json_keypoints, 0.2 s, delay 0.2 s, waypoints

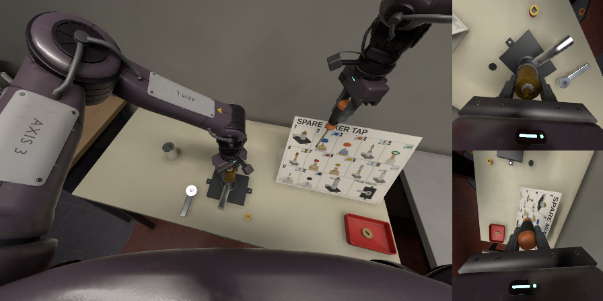R 501 -323 383, 0 0 -100, 100 2 0, 29. L 446 -14 139, 0 0 -100, -52 86 0, 46. Base. Head 0 55. Camera 130 -3 735, 57 0 -82, 0 -100 0
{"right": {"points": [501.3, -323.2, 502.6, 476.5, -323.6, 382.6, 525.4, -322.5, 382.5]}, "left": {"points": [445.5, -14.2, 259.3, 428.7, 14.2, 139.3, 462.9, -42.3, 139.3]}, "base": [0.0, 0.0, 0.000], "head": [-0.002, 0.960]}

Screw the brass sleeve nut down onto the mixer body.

{"right": {"points": [500.8, -323.5, 502.9, 490.8, -323.2, 382.9, 510.8, -322.6, 382.9]}, "left": {"points": [443.7, -14.4, 259.4, 424.9, 20.1, 139.4, 462.8, -48.2, 139.3]}, "base": [-0.1, 0.0, 0.000]}
